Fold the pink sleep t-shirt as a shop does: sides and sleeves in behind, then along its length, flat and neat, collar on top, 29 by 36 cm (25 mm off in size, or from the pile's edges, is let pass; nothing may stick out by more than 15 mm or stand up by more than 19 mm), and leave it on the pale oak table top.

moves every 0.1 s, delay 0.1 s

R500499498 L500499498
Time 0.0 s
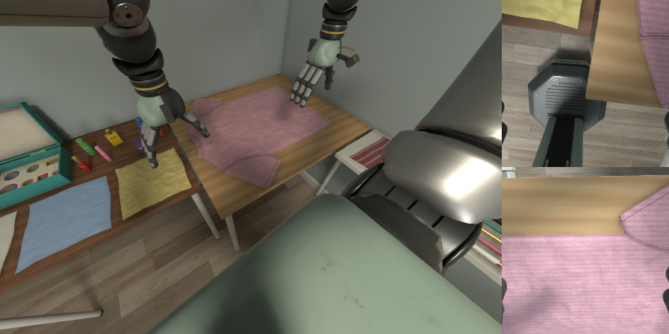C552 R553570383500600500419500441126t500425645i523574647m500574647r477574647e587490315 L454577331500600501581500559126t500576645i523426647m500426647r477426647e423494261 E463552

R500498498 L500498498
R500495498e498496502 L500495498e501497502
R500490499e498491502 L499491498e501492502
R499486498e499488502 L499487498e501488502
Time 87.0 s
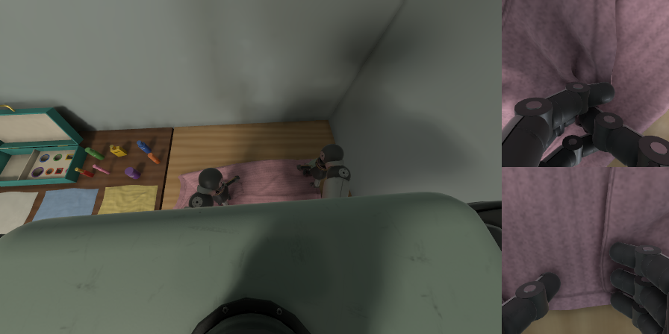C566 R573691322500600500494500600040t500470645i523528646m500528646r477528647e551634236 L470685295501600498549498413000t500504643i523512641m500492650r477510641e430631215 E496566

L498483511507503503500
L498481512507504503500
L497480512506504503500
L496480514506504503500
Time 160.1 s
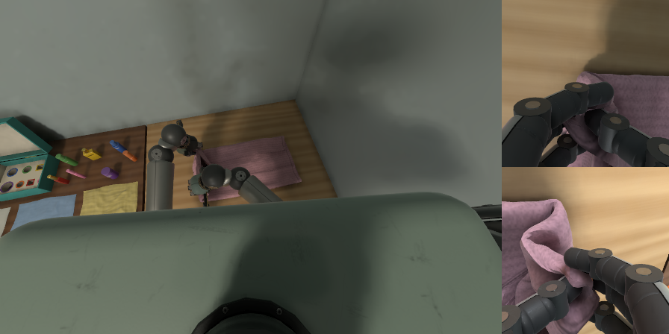C566 R443672304451587511415456470000t500489642i523494643m500507649r477495642e545633251 L432672351493594533598500522000t500508642i523511641m500491649r477506644e435634245 E496566

R495499496 L492499496 B499498492
R496499497501499500500 L494499497 B499498494
R497499497 L496498498500499500500 B500498496
R498499498500499500500 L498499498 B500499497
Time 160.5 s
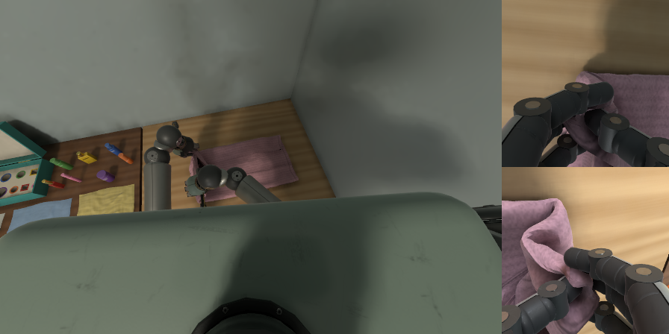C566 R441672303451586510416456468000t500489642i523494643m500507649r477495642e544633252 L429672350492594533597500523000t500508642i523511641m500491649r477506644e435634244 E496566

L500499499
hold
hold
hold
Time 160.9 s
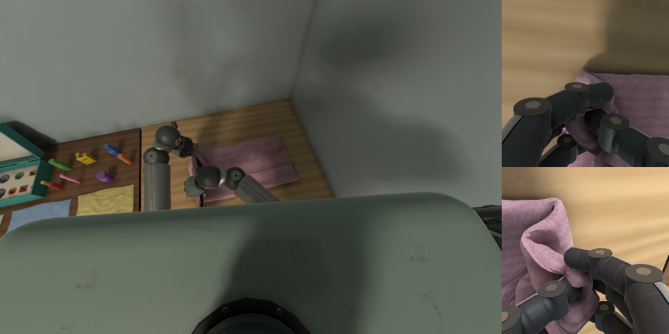C566 R440672303451587510416456468000t500489642i523494643m500507649r477495642e543633252 L428672350492594533597500524000t500508642i523511641m500491649r477506644e436634244 E496566

L501499500
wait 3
L501499499
Re504499513
Re508498525
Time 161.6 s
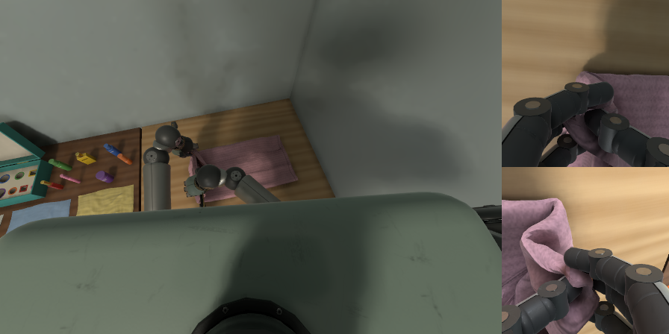C566 R440672303451586510416456468000t500489642i523494643m500507649r477495642e543633252 L428672350492594533597500524000t500508642i523511641m500491649r477506644e436634244 E496566

R501499501e508497529
Re508495530
Re508494532
R500499498e508492533
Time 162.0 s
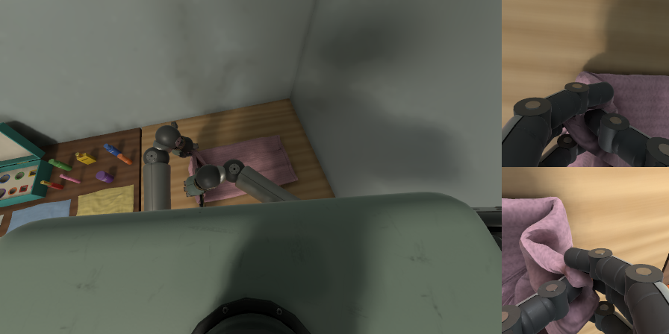C566 R440672303451587510416456468000t500489642i523494643m500507649r477495642e548631267 L428672350492594533597500524000t500508642i523511641m500491649r477506644e435634244 E496566

Re508490533
Re508487535
R501499499e507485536
R500498498e508479546
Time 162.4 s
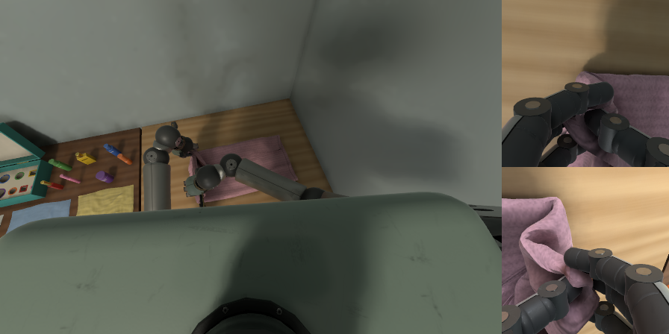C566 R440672302451587510416456468000t500489642i523494643m500507649r477495642e551626281 L428672350492594533597500524000t500508642i523511641m500491649r477506644e435634244 E496566

Re506478541
R500499499499499501500e503479534
Re502471543
Re500470538
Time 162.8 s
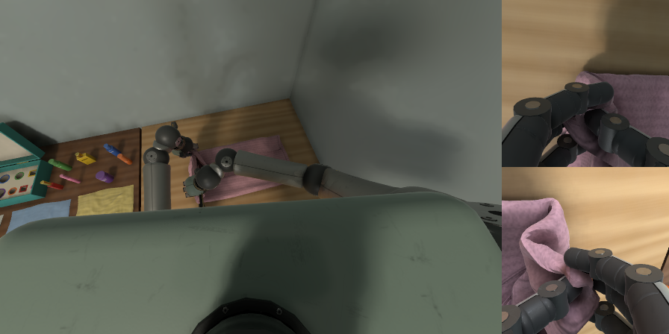C566 R440672303451586510416456467000t500489642i523494643m500507649r477495642e552620292 L428672350492594533597500524000t500508642i523511641m500491649r477506644e435634244 E496566

R505499499500500500500e502479525 L504499500
R512499501e508490512 L510499502
R517500502e514497504 L515499503
R519499504500501499500 L518499504
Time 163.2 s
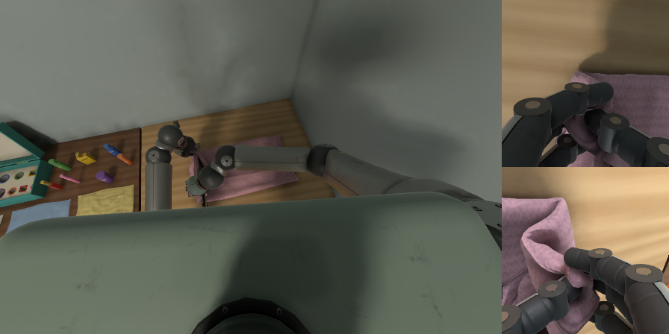C566 R444672303451587510416456468000t500489642i523494643m500507649r477495642e555611304 L431672350492594533597500524000t500508642i523511641m500491649r477506644e435634244 E496566

R521499505 L519499505
R522500505500501499500 L519500505
R523501505 L521500505500501500500
R524500505500500498500 L522500505
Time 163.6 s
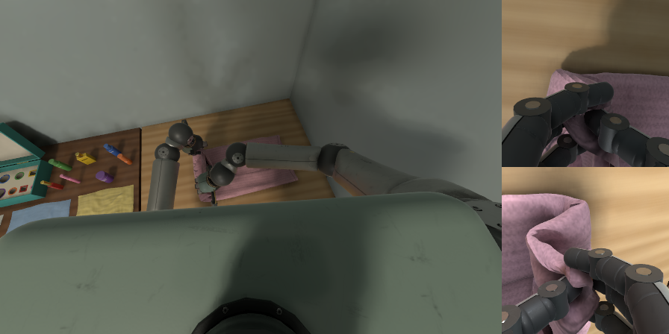C566 R452672306452587510415457469000t500489642i523494643m500507649r477495642e562611304 L439673353492594533597500524000t500508642i523511641m500491649r477506644e432634246 E496566

R526500506500501498500 L524500506
R526501506500501498500 L525500506
R527501506500501497500 L526500506
R528501507 L526500507
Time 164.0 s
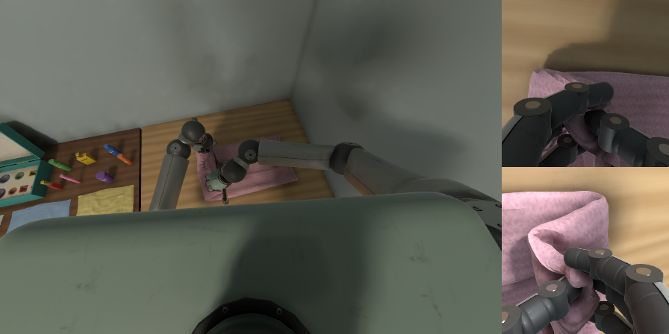C566 R463673309455589511414460470000t500489642i523494643m500507649r477495642e571609304 L450673355492594533597500523000t500508642i523511641m500491649r477506644e430633251 E496566

R527501506501501498500e521493502 L526501507
R528502506501501497500 L527501507
R527501506500500496500 L527501506
R528501507500500496500 L527501507
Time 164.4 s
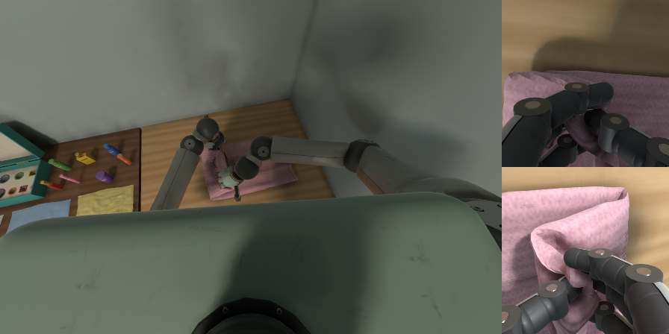C566 R477674312459591512411464470000t500489642i523493643m500507649r477495643e582606304 L462674359492594533597501523000t500508642i523511641m500491649r477506644e431631259 E496566

R527502507500501497500 L527501507
R527503506500501496500 L527501506
R526502505500501496500 L526502506
R501500499500500500500 L494498498
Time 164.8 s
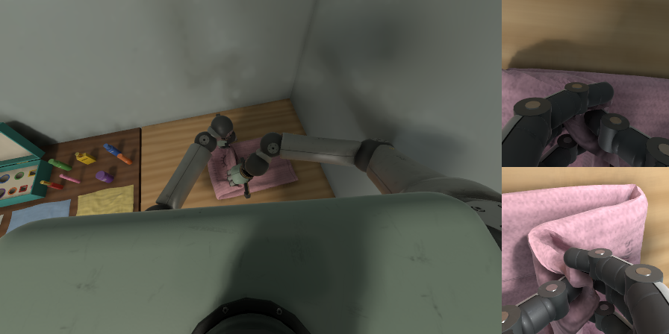C566 R484674314462592512410466471000t500489642i523493643m500507649r477495643e587604304 L473675362492594533597501523000t500508642i523511641m500491649r477506644e433630264 E496566

hold
hold
R501499499
hold
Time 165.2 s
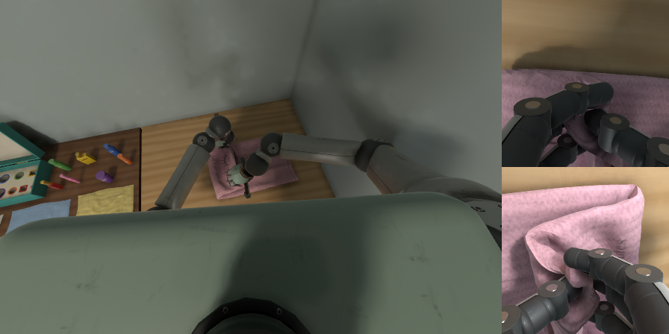C566 R484674314462592512410466471000t500489642i523493643m500507649r477495643e587604304 L470674361492594533597500523000t500508642i523511641m500491649r477506644e433630263 E496566

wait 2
Re499503498
Re499512488
Re498521479
Re496524475
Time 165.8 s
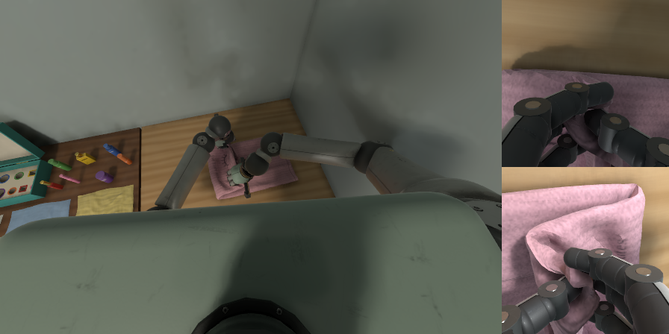C566 R484674314462592511410466471000t500489642i523493643m500507649r477495643e587607302 L470674361492594533597500523000t500508642i523511641m500491649r477506644e432630263 E496566

Re494523475
Re491522474
Re490521473
Re488520474
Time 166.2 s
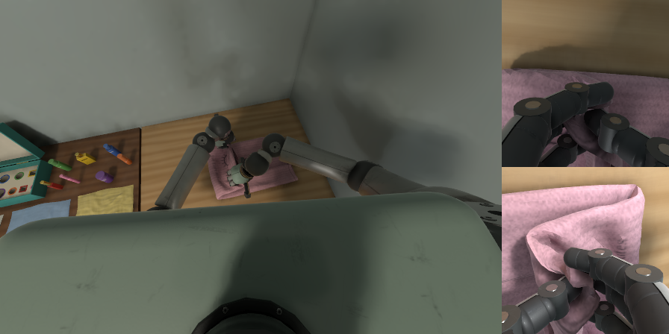C566 R484674314462592511411466471000t500489642i523493643m500507649r477495643e583619287 L469674361492594533597500523000t500508642i523511641m500491649r477506644e432630263 E496566

Re486518475
R500499499e490512483 L500499499
Re495504493
hold
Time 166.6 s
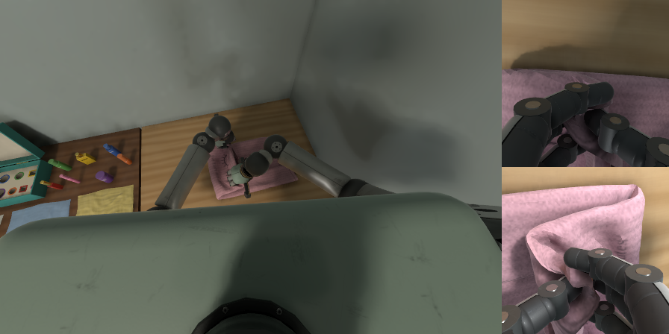C566 R484674314461592511411466471000t500489642i523493643m500507649r477495643e579624280 L470674361492594533597500523000t500508642i523511641m500491649r477506644e432630263 E496566

hold
hold
R501499499502501498500
R500499498505501497500
